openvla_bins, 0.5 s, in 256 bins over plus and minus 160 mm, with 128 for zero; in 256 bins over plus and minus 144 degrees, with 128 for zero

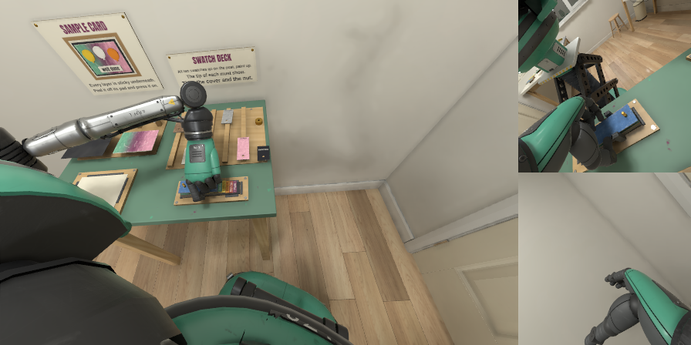R 283 -239 128, -47 -68 55, 86 -49 13, 96, tips 15 -12 123, 21 106 124, 4 106 125, -13 107 122, -28 104 102. L -140 38 491, 3 56 83, -5 -82 56, 19, tips 17 -23 107, 18 -69 108, 6 -45 64, -10 -42 57, -22 -41 52. Base. Head 23 47. Camera 1245, -6 -56 -82

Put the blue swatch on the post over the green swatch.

128 128 128 128 128 128 255 128 128 128 128 128 128 128 128 128 128 128 128 128 128 128 128 130 131 128 128 128 61 128 133 129 127 121 129 128 128 128 128 128 128 128 128 128 128 128 128 128 128
